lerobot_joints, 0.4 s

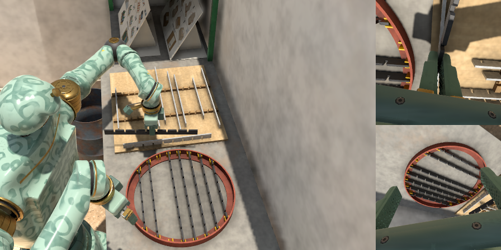R joints 131 47 -84 120 156 -106 49, 369 -129 311, 10 26 -96, -89 45 3, 110. L joints 90 80 -79 135 128 -114 103, 346 330 98, -1 0 -100, -21 98 0, 5. Torso joints 301. Base. Camera 612 -595 1176, -9 67 -74, 98 17 3
{"right_j1.pos": 131.0, "right_j2.pos": 46.8, "right_j3.pos": -83.8, "right_j4.pos": 119.8, "right_j5.pos": 156.0, "right_j6.pos": -106.1, "right_j7.pos": 48.9, "right_grip.pos": 100, "left_j1.pos": 89.8, "left_j2.pos": 80.5, "left_j3.pos": -79.0, "left_j4.pos": 134.5, "left_j5.pos": 128.1, "left_j6.pos": -113.5, "left_j7.pos": 103.2, "left_grip.pos": 4, "t1.pos": 301.0, "forward.pos": 0.0, "left.pos": 0.0, "turn_left.pos": 0.0}

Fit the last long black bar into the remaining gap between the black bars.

{"right_j1.pos": 131.3, "right_j2.pos": 46.8, "right_j3.pos": -83.8, "right_j4.pos": 119.8, "right_j5.pos": 156.4, "right_j6.pos": -106.2, "right_j7.pos": 48.9, "right_grip.pos": 100, "left_j1.pos": 94.0, "left_j2.pos": 64.3, "left_j3.pos": -82.4, "left_j4.pos": 126.1, "left_j5.pos": 128.4, "left_j6.pos": -115.1, "left_j7.pos": 85.9, "left_grip.pos": 0, "t1.pos": 299.5, "forward.pos": -0.1, "left.pos": 0.0, "turn_left.pos": 0.0}
